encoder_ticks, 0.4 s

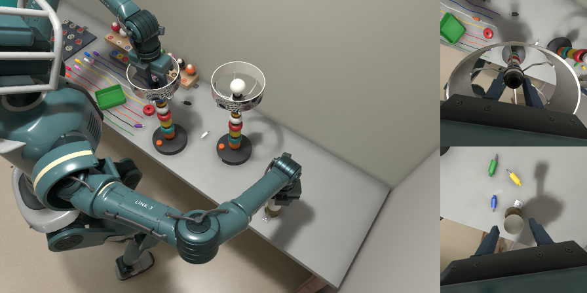R joints 104 59 -121 78 -79 73 -42, 502 -431 74, 0 0 -100, 85 -53 0, 64. L joints 142 9 -113 102 -40 74 104, 340 -15 299, 0 0 -100, 50 -87 0, 41. Torso joints 322. Base. Camera 159 -678 1026, 27 45 -85, 85 -52 -1
3229,2725,667,2939,1151,2874,1565,64,3662,2155,765,3204,1592,2894,3227,41,322,0,0,2048

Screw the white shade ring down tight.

3229,2724,667,2938,1152,2874,1564,64,3609,2176,821,3208,1532,2926,2998,40,322,0,0,2048
